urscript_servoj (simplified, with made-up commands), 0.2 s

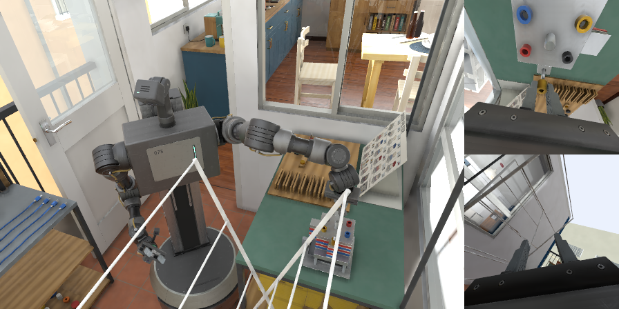R joints -33 -4 0 109 -21 47 116, 344 -174 785, 81 19 55, -31 -67 68, 50. L joints 119 -4 119 79 51 53 -42, 527 519 983, -28 29 -91, -72 -69 0, 18. Torso joints 624. Base. Camera 1220 -90 1862, -77 23 -59, 33 94 -6
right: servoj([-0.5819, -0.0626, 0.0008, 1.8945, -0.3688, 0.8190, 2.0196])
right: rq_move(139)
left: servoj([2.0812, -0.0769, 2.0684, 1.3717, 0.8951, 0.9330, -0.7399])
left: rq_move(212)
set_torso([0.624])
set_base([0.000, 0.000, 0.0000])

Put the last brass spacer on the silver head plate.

left: servoj([2.0691, -0.0801, 2.0672, 1.3791, 0.8917, 0.9171, -0.7412])
left: rq_move(254)
set_base([0.000, 0.000, -0.0001])
